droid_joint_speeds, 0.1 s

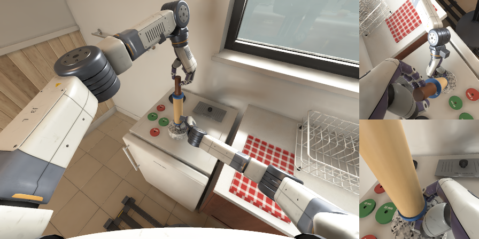R joints 34 18 -62 79 -9 -43 122, 644 1 72, 38 64 -67, 86 -51 0, 21, tips 15 27 125, 24 62 126, 6 63 125, -10 43 56, -22 42 51. L joints 95 -2 -81 37 99 -97 -78, 645 4 369, 19 35 -92, 44 80 40, 24, tips 15 -26 124, 24 -64 125, 6 -67 125, -10 -42 56, -22 -42 51. Torso joints 858. Base. Head 0 49. Camera 128 0 715, 65 0 -76, 0 -100 0

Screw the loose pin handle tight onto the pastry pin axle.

[0.01, -0.01, 0.00, -0.02, 0.01, 0.01, 0.00, 0.94, 0.000, 0.000, 0.000, 0.000, 0.000, 0.000, 0.000, 0.000, 0.000, 0.000, 0.000, 0.000, 0.000, 0.000, 0.000, -0.01, -0.19, 0.03, -0.24, -0.16, -0.51, -2.19, 0.91, 0.000, 0.000, 0.000, 0.000, 0.000, 0.000, 0.000, 0.000, 0.000, 0.000, 0.000, 0.000, 0.000, 0.000, 0.000, 0.000, 0.000, 0.000, 0.00, 0.00, 0.00]
